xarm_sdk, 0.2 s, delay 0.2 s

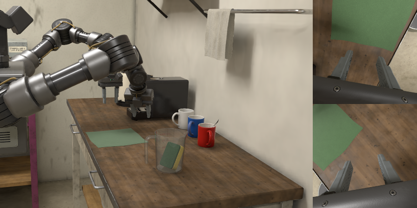R 586 24 171, 25 41 -88, 87 -49 2, 50. L 521 342 160, 0 0 -100, -100 -8 0, 47. Camera 141 -1479 575, 31 92 -22, 95 -31 3
right.set_servo_cartesian([586.4, 23.8, 170.8, 178.9, -28.6, 61.2])
right.set_gripper_position(388)
left.set_servo_cartesian([520.5, 341.7, 159.9, -179.8, -0.2, -85.4])
left.set_gripper_position(364)

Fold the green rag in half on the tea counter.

right.set_servo_cartesian([559.3, 97.7, 161.0, 179.4, -27.2, 79.2])
right.set_gripper_position(365)
left.set_servo_cartesian([520.5, 342.1, 157.9, -179.8, -0.2, -85.5])
